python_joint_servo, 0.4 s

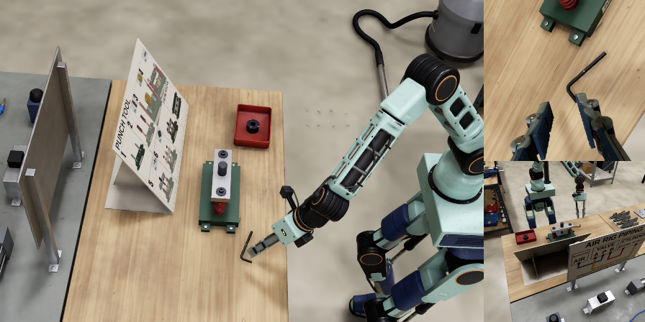R joints -11 33 24 106 -60 37 -55, 574 211 989, 47 -11 -88, -67 -69 -27, 34. Torso joints 397. Base. Camera 739 1086 2410, -6 -63 -77, -100 0 8
arm.servo_j([-0.193, 0.570, 0.425, 1.848, -1.055, 0.644, -0.955])
arm.gripper.move(0.034)
torso.move(0.397)
base.move(0.000, 0.000, 0.000)

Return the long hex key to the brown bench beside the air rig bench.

arm.servo_j([-0.322, 0.633, 0.345, 1.865, -1.318, 0.725, -1.063])
